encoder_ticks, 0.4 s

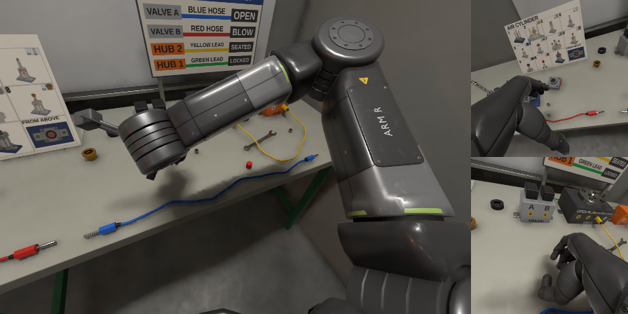R joints 128 28 -112 121 -113 84 -40, 502 -81 75, 20 24 -95, 77 -63 1, 17, tips 17 25 106, 17 70 107, 6 44 74, -10 40 66, -21 39 60. L joints 125 81 -71 123 -84 88 -119, 413 302 240, 5 -31 -95, -99 -17 0, 96, tips 15 12 123, 21 -106 124, 4 -106 125, -13 -107 122, -28 -104 102. Torso joints 169. Base. Head -33 36. Camera 159 -46 431, 56 -44 -70, -54 -84 10
3502,2365,776,3424,763,3003,1593,17,17,25,106,17,70,107,6,44,74,-10,40,66,-21,39,60,3467,2964,1235,3444,1087,3054,688,96,15,12,123,21,-106,124,4,-106,125,-13,-107,122,-28,-104,102,169,0,0,2048,1672,2457

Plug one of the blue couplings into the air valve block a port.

3486,2336,792,3485,713,2920,1527,17,16,24,106,17,70,107,6,43,74,-10,40,65,-21,39,60,3464,2965,1233,3445,1085,3051,689,96,15,12,123,21,-106,124,4,-106,125,-13,-107,122,-28,-104,102,170,0,0,2048,1674,2457
